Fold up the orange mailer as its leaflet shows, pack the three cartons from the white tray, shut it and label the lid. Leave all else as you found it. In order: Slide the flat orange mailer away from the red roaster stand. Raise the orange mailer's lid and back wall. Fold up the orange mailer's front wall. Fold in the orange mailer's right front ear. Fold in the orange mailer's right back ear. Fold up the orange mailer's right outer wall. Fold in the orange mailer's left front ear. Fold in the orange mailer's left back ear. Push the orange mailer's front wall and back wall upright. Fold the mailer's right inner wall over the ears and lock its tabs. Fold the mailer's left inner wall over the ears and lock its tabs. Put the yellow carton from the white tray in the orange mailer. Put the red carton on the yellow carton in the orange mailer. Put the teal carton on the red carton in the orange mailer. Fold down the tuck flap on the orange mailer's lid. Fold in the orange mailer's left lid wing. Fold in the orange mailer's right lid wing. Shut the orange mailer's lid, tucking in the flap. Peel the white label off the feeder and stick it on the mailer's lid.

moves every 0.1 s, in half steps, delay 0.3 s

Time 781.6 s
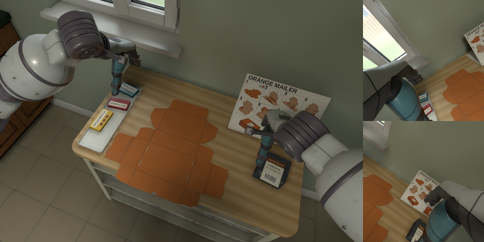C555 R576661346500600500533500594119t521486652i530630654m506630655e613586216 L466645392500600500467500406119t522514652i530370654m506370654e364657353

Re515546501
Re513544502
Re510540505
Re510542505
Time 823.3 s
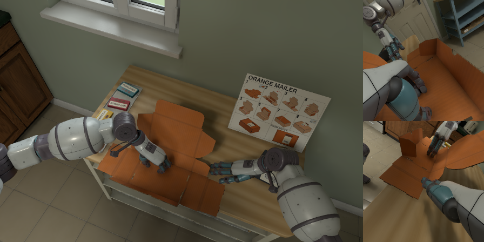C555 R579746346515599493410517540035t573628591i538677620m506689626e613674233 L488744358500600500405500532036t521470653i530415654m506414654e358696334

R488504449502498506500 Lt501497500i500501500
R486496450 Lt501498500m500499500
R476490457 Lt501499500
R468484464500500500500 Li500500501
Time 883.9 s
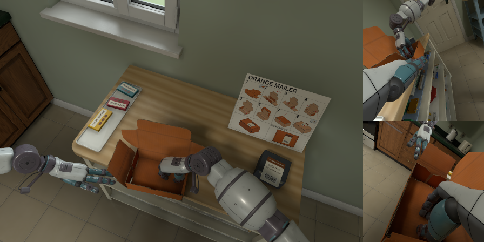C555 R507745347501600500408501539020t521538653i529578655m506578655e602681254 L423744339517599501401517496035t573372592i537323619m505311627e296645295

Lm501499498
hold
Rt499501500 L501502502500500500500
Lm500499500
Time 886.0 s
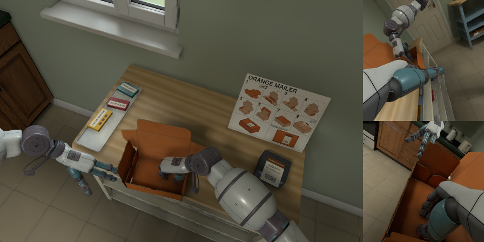C555 R507745347501600500408501539020t521538653i530578654m506578655e602681254 L428733342511599500401511509070t596432632i532352645m506332643e301648302

Ri500501501 L503500501t489513497
L504498505499500496500t493499500i500506501m500506500
Rt499500500 L512494515498502484500t494492500i500509501m500507500
L517492524496502472500t496488501i500511501m500509501
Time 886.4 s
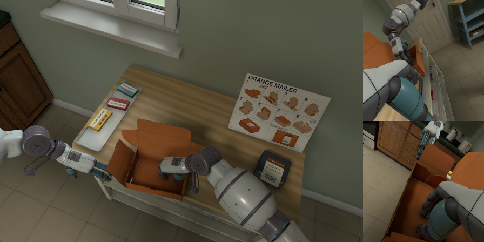C555 R507745347501600500408501539020t521538653i530578654m506578655e602681254 L428735342509600499401510509119t528510653i530370653m506368654e301648302

L518492526497500467500t499488500i500510500m500510500
L518490528497500467500t500489500i500510500m500511500e500506500
L520490527497500467500t500489500i500511500m500511500
L524492526498500469500t500489500i500511500m500511500
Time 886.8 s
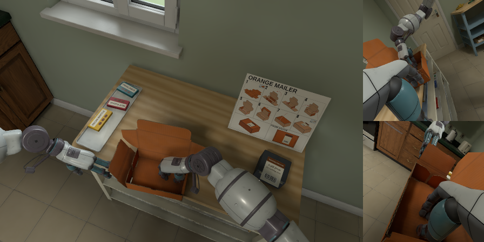C555 R507745347500600500408500539020t521538653i530578655m506578655e602681254 L430733344521598497403521510106t522504653i530380655m506376654e301649302

L528494518498500482500t500489500i500511500m500511500
Rt500501500 L532494512t500489500i500511500m500511500
L536492511499500496500t500497500i500504500m500510500
Ri500503500 L534492511t500498500i500504500m500505500
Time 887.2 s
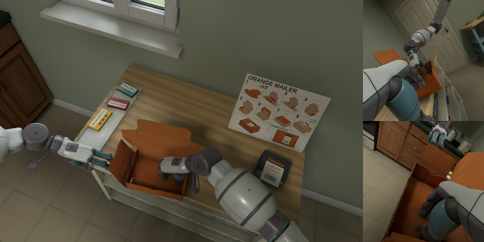C555 R507745347500600500408500539020t521538653i530577655m506578655e603681254 L436730350545589495411545509076t522489653i530395655m506392655e301652302

L534492511501498497500t500498500m500504500
L534492511501498497500i500504500m500501500
L534494511t500489499i500508499m500504499
Ri501502501 L534498513t500499500i500500499m500499500
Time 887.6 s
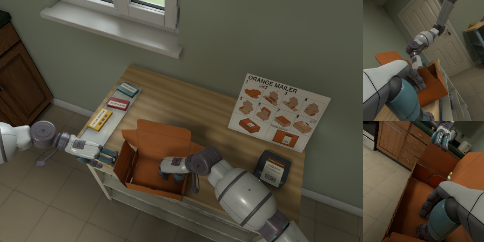C555 R507745347500600500408500539020t521538653i530578655m506578655e602681254 L444727352547588495413548509060t522483653i530402655m506402655e304656306

L533500514501500502500i500498500m500499500
L532498512e522504526
L534496511
L534498511499500503500
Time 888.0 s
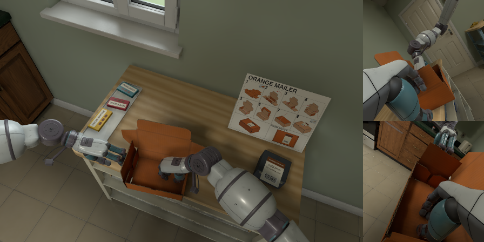C555 R507745347501600500408501539020t521538653i530578654m506578655e602681254 L450726354548587495413548509049t522476653i530408654m506406654e308659310

Rt500500501 L537500510500500506500
Ri500502501 L540500511501500508500m500498501
L544502510501500510500i500495501m500499501
L541506509501500510500i500492501
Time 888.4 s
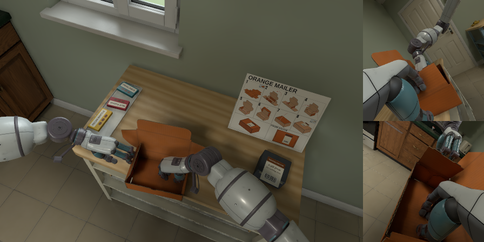C555 R507745347501600500408501539020t522538653i530578654m506578655e602681254 L457725356546588495412547509054t521480653i530407654m506404654e312660315

L536508506501500510500i500492501m500501500
Rt500499500 L529510505501498510500i500493500e528488531
Ri499501500 L527510503501498510500e525486529
L525512504501500510500e530488530
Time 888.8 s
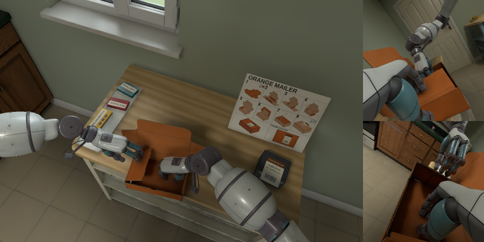C555 R507745347501600500408501539020t521539654i530578655m506578655e602681254 L465725358540591496409540510055t521480653i530406655m506403655e319660323

Rt500499500 L524520507502500516500i500502500m500499500
L518522509501500521500i500503500
L511526500501500521500i500503500m500498500
L502524495502500518500i500502500
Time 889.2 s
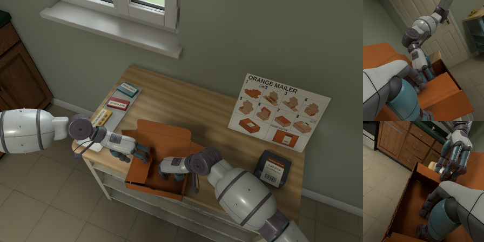C555 R507745347501600500408501539020t521538653i529578655m506578655e602681254 L471728358533594497406533510057t521480653i530400655m506405655e325658329

L501514496
Rt501499500i500502500 Lm499500500
hold
hold
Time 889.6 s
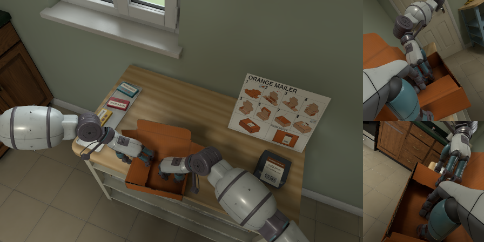C555 R507745347500600500408500539020t521538653i529578655m506578655e602681254 L472732358520598498402520510057t521480653i530403655m506403654e331655335

Ri501501501 L500508506499502504500t500497500i500503500
L498512507501504508500t500495500i500505500m501500500
Rt501502500i500501500m500499500 L499514509501504510500i500505500
Rt501506499i500498499m500498499 L499516509501504510500t500496500i500505500
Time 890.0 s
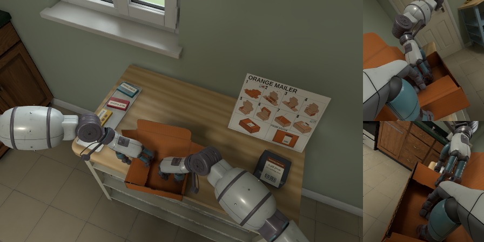C555 R507745347501600500408501539020t521538653i530578654m506578654e602681254 L472733357519598498402519510057t521480653i530404655m505403654e331655335

L498516507500504511500t500496500i500499500
L498516507500504511500t500496500i500499500
L498516507501502510500t500496500
L498520505501500510500t500496500
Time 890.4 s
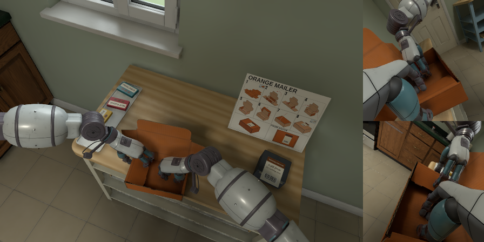C555 R507745347501600500408501539019t521538653i530578654m506577654e602681254 L471735358513599499402513514049t522475653i530408655m506403654e334654337

L499520503502500512500t500496500
L499520503502500512500t500496500
L499518503502500512500t500496500e517490513
Rt501504499 L499518503501500510500t499496500
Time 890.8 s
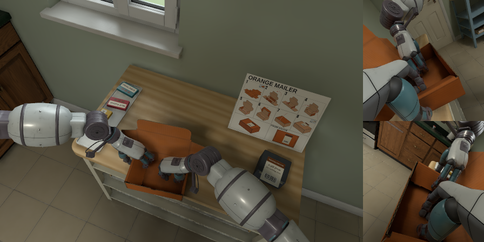C555 R507745347502600500408502539017t521539653i530576654m506576654e602681254 L470738359505600499401505515046t522470653i530406655m506403654e337654339

L499512503500500506500
Lt500497500
L499502503t500497500
L499502503t500497500
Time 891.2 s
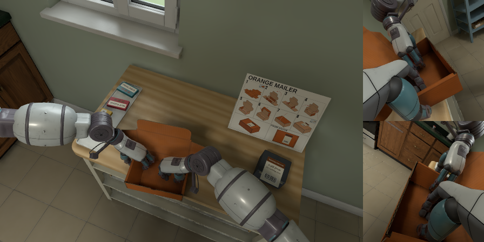C555 R507745347502600500408502539017t521539653i530576654m506576654e602681254 L469742359498600500401498515041t521466653i530406655m506403654e340653342

L497502503499500492500t500497500
L495500504498500482500t500497500i500501500
L491500503496500478500t500496499i500504500m500502500
L492498503496500476500t501485495i499513498m500506499
L493498505496500476500t503475490i499520496m500509498
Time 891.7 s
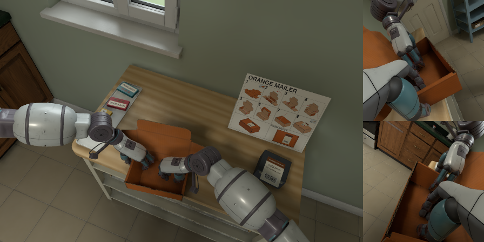C555 R507745347502600500408502539017t521539653i530576653m506576654e602681254 L469742359500600500401500515038t521462654i530405655m506403654e339654341

L493498505496500478500t503473489i500520495m500509498
L497498503497500486500t503473489i500515496m500508498
L501498502t503476491i500513497m500505499
Rt501506499 L501496504499500498500i500514496
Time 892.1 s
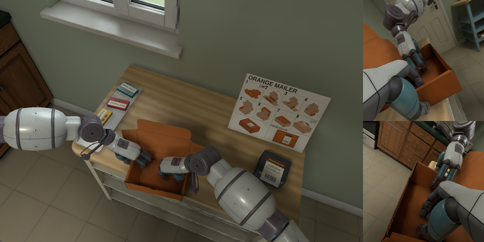C555 R507745347502600500408502539017t521539653i530576653m506576654e602681254 L468741359514599498402515515030t521458652i530410654m506406654e332658335

L501496502499500498500i500515496m500504499
L499496503t503477491i500516496m500506499
L499498503501500497500i499517496
L499498503
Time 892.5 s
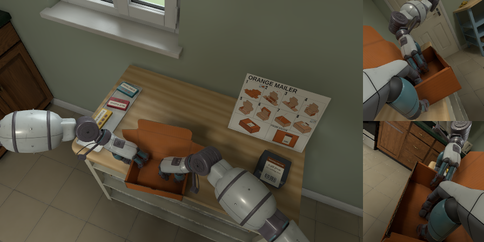C555 R507745347501600500408501539018t521538653i530576653m506576654e602681254 L467741360523597496404523515019t522452651i530414654m506412653e329660332

L501498502499500498500
L501498502t503477491i500518495m500508498
hold
hold
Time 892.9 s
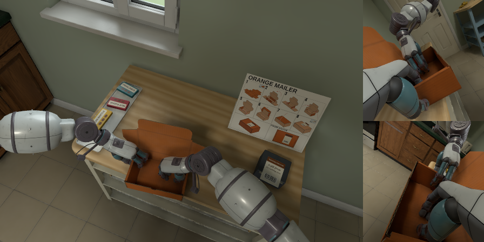C555 R507745347501600500408501539017t521539653i530576653m506576654e602681254 L467741360524597497404524515018t522451651i530414654m506412653e329660332

Rt500504499
Lt502476490i500518495m500507498
hold
Rt501505499 L501498502499500496500
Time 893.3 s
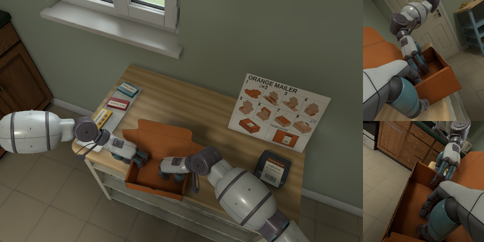C555 R507745347501600500408501539017t521539653i530576653m506576654e602681254 L467740360524597497404524515017t522451651i530415654m506413653e328660332

Rt501506499i500499500 L501498502498500494500
L503498501499500492500t502475490m500506498
L503496501499500490500
L503498501497502492500
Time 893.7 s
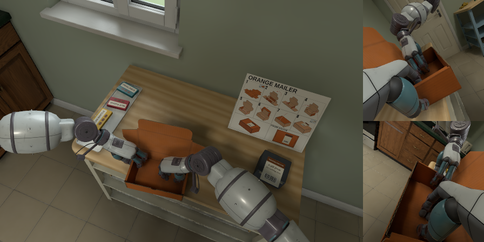C555 R507745347501600500408501539018t521538653i530576653m506576654e602681254 L466740360525597496404525514013t522450651i530418654m506416653e328661331

Lt502475489i499514496m500505498
L504498499499500496500m500503500
Lt503477490
Rt500501500i500502501 Li500512496m500504499
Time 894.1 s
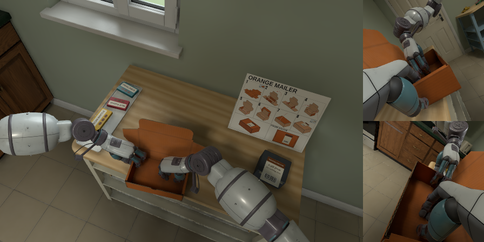C555 R507745347501600500408501539016t522539653i530575653m506576653e602681254 L466740360530595495406531514006t522447651i530423653m506419652e327663329

Ri500503501 Li500513496
L503498501t503476490m500505499
Rt500500501
Rm500501501
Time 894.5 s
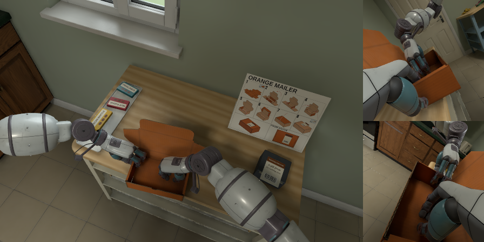C555 R507745347500600500408500539012t522542652i530574653m506576653e602681253 L466740360532595495406532514005t521447651i530423653m506419652e326663329

Rt500499501 Li500514496m501506498
Rt500498501m500501501
L504502501500500506500e508484512
Rt500497501i500503502m500502501 L506506500502502518500
L508508499505502526500t503475489i499514495m500507497
L510512499504500528500
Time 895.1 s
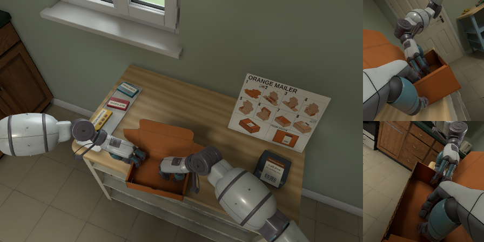C555 R507745347501600500408501539012t522543652i530574653m506576654e602681254 L466740360531595495406531514005t521447652i530423654m506420653e326663329

Rt500497501 L510514499504500530500
L508520499504500530500
Rt500497501 L506522500504500522500e533484529
Lt504473488i500515495m500504500
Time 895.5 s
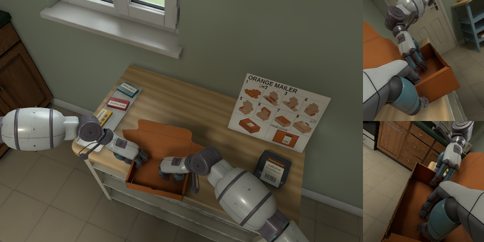C555 R507745347501600500408501539013t522542652i530574654m506577654e602681254 L467741360513599498402513515004t521447652i529424653m506421652e332657335

hold
L501522502
hold
R495504498 L501518502
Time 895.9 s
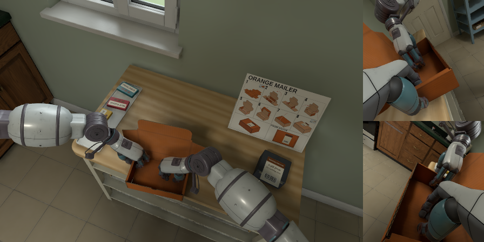C555 R507745347500600500408500539014t521542652i530574654m506577654e602681254 L467741360502600500401501515004t521447652i529425653m506422652e337653340

R484482497501496502500 L501510502
R485450499501494502500 L502504506
R492422501t500498500i500502500e509462514 L504498511499502503500
R497410499 L508498523499504503500
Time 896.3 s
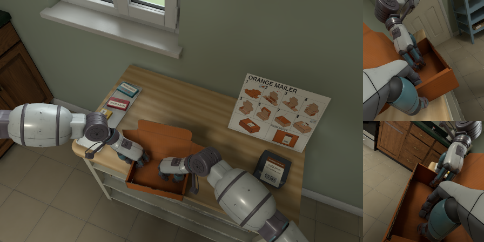C555 R506745347500600500408500538016t521540653i530576655m506578654e602681254 L467741360501600500401501515004t521447652i529425653m506422652e337653340

R500434500i500501500 L511498524501504502500
R500474500 L505502513
L499504504
hold
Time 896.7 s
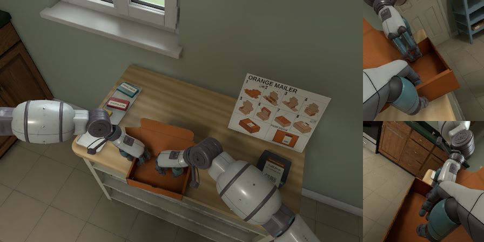C555 R504728347500600501407500536020t521538653i530578655m506578655e604675256 L468740363501600500401501517004t521447652i529424653m506421653e339653341

R500498500 L500500500
R499486498 L503500508500502500500
R503472497 L508500516501504502500
R536466494501504504500 L513502530501506502500
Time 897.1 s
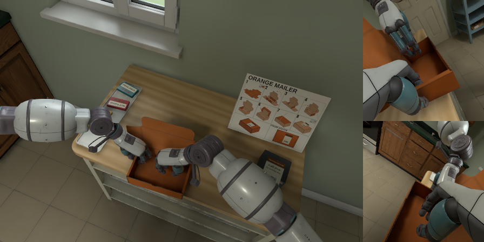C555 R504726347500600500407500536020t521538653i530578655m506578655e604674256 L469741364500600500402500518004t521447652i529424653m506421653e340653342

R574466489504508511500 L517500543500508500500
R598470484505510515500 L518502546500508500500
R606474482507510514500e541476405 L521502548501508502500
R606474482507510514500e536472404 L519502548501508502500e539504520
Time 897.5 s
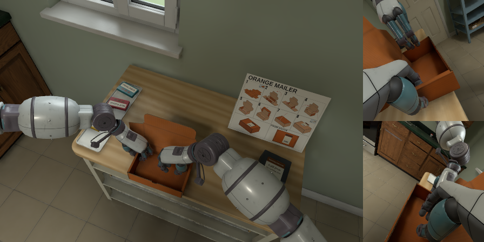C555 R509720346498600501408498538020t521538653i530578655m506578655e606671254 L470740369500600500402500521004t521447652i529424653m506421653e343654343

R603472480506510517500e529476407 L517502547501506502500e538502518
R602468481507508521500e522478407 L511504537501504502500e527504512
R600464477510506522500 L507508519m500506498e517506507
R601460475512504521500 Le508500504
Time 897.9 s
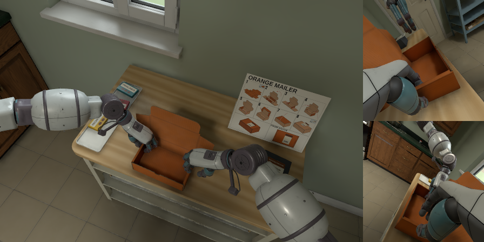C555 R531713342487599508412485544020t521538653i530578655m506578655e615666233 L475740380500600500404500528004t521447652i529424653m506420653e350656347

R595462475512504521500 L500502500
R560476485507502514500 L500502500500500500500
R522496496
hold
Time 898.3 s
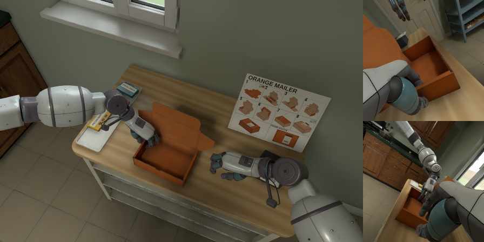C555 R550706338474595515417470546020t521538653i530578655m506578655e619661214 L476741384500600500404500529004t521447652i529424653m506421653e354657349

L499502503
hold
hold
hold
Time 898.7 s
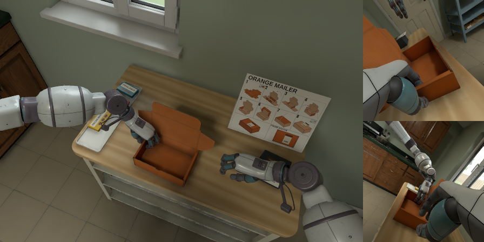C555 R558702336468593519419463546020t521538653i530578655m506578655e620660208 L476741384500600500404500529004t521447652i529424653m506421653e354657349

R500502500
hold
hold
hold
Lt503485494i500508497m500504498
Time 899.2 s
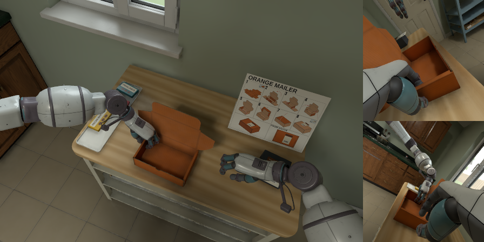C555 R558703336468593518419463546020t521538653i530578655m506578655e620660208 L476741384500600500404500529004t521447652i529424653m506421653e354657349

Lt500499500i500501500m500501500
L500500500t500501500i500499500m500499500
hold
Lt500500499i500499500m500499500
Lt500500499i500499500m500499500
Lt500504500i500495500m500495500
Lt501514501i500489501m500489501
Lt501522501i500484501m500487501
Lt501521501i500486501m500487501
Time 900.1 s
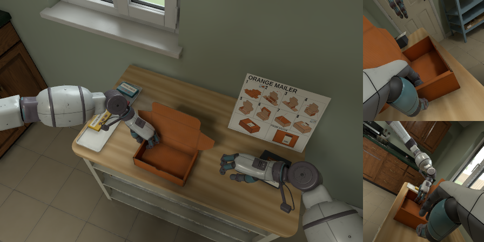C555 R558703336468593518419463546020t521538653i530578655m506578655e620660208 L476741384500600500404500529009t520450652i529422653m506419653e354656349

Lt500517500i500488500m500489500
Lt500513500i500489500m500489500
Lt500512500i501489500m500489500
hold
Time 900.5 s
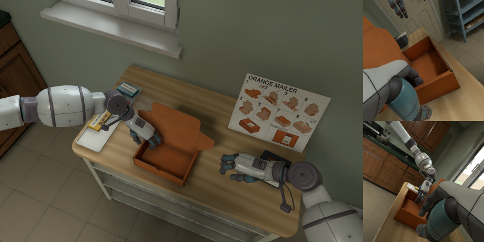C555 R558703336468593518419463546020t521538653i530578655m506578655e620660208 L476741384500600500404500529046t521471653i529405654m506404654e354656349

Li500497500m500497500
Li500501500
Lt500501500i500502500m500502500
Li500503500m500503500
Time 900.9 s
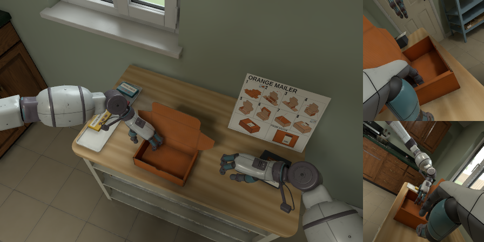C555 R558703336468593518419463546020t521538653i530578655m506578655e620660208 L476741384500600500404500529071t521484653i530394654m506392654e355656349

L500494500i500503500
L500482500i500503500m500503500
L499462498m500503500
L499438496m500503500
L497420497e485464499
L497416499e487458500
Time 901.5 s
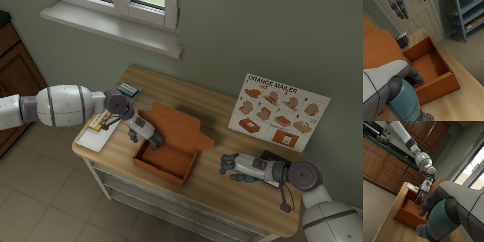C555 R558703336468593518419463546020t521538653i530578655m506578655e620660208 L476739384500600500404500529069t521486653i530397654m506395654e354656349

L480432505499502498500e482468496
L442468522498504501500e462486484
L410496534498504501500e451498475
L401504539498504501500e450500471
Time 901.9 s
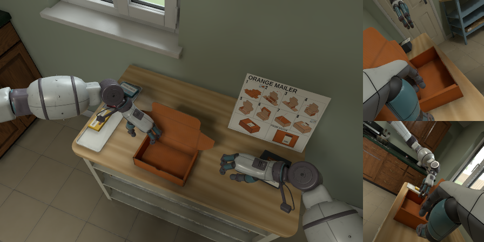C555 R558703336468593518419463546020t521538653i530578655m506578655e620660208 L475723383500600501404500529067t521486653i530398654m506398654e351649349

L401502539500506500500e454500472
L404504536e459500474
L408508541499504503500e469500479
L417514553499506503500e485504488
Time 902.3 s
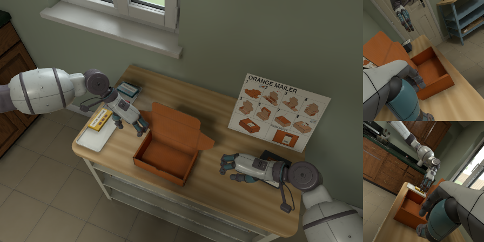C555 R558703336468593518419463546020t521538653i530578655m506578655e620660208 L459719389500600500405500532067t521486653i530398654m506398654e341647344

L422522561e497508497
L423530565499504503500e505510502
R500500500 L424528567501504502500e511510507
L426524566501504502500e516510509
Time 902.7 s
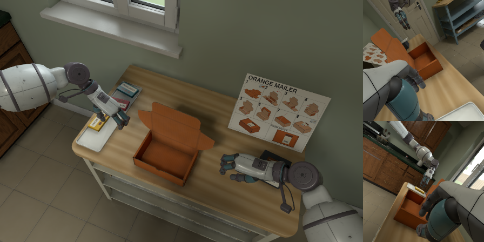C555 R558702336468593519419463546020t521538653i530578655m506578655e620660208 L439721399501600500407500536067t521486653i530398654m506398654e334647339

L440520553501504502500e516510509
L471510527
hold
hold
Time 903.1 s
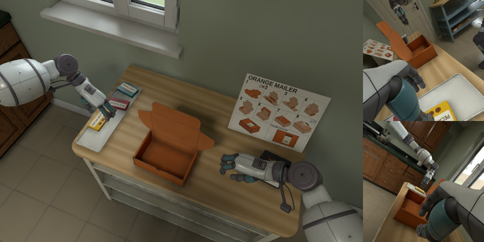C555 R558703336468593518419463546020t521538653i530578655m506578655e620660208 L423727413501600500408501539067t521486653i530398654m506398654e336650340

hold
hold
hold
L498500501
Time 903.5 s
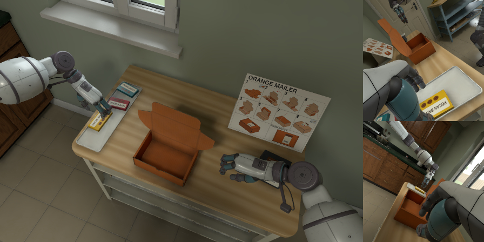C555 R558703336468593518419463546020t521538653i530578655m506578655e620660208 L419728417500600500408500540067t521486653i530398654m506398654e337650341

L497500499
hold
hold
hold
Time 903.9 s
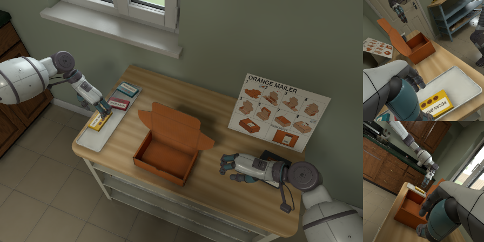C555 R558703336468593518419463546020t521538653i530578655m506578655e620660208 L419728417500600500408500540067t521486653i530398654m506398654e337650341

L500542500
L502580499
L502574499e517528505
L503540501e510510503
L508514497
